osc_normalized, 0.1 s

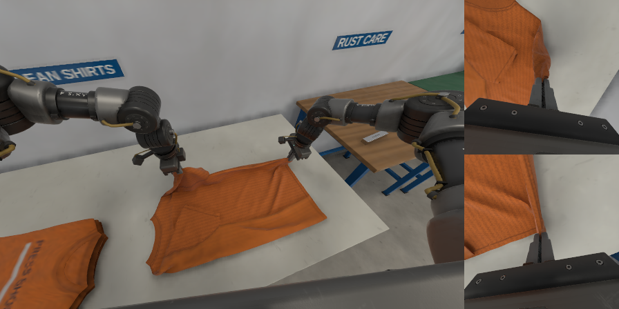R 600 -333 80, 17 4 -98, 98 13 17, 3. L 511 150 173, 16 -4 -99, 98 9 16, 3. Base. Head -6 48. Camera 129 -8 662, 67 -7 -74, -10 -99 0

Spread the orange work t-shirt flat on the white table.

[-0.036, -0.006, -0.002, 0.004, -0.010, 0.000, 0.91, -0.072, -0.012, -0.006, 0.004, -0.018, 0.030, 1.00, 0.000, 0.000, 0.000, 0.000, 0.000]
